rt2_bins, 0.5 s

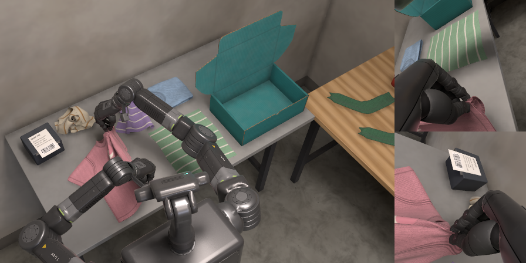R 661 -98 126, 0 -1 -100, 53 85 0, 0, tips 16 38 125, 22 52 126, 4 51 126, -12 47 121, -28 49 109. L 371 -96 125, 1 0 -100, -31 95 0, 0, tips 15 -39 125, 22 -52 126, 3 -49 127, -12 -47 122, -27 -49 109. Base. Camera -396 280 1560, 48 -36 -80, -57 -82 3

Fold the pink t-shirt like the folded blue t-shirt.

0 126 103 172 128 128 128 255 128 128 128 128 128 128 128 128 128 128 128 128 128 128 128 126 103 172 128 128 128 255 128 128 128 128 128 128 128 128 128 128 128 128 128 128 128 128 128 128
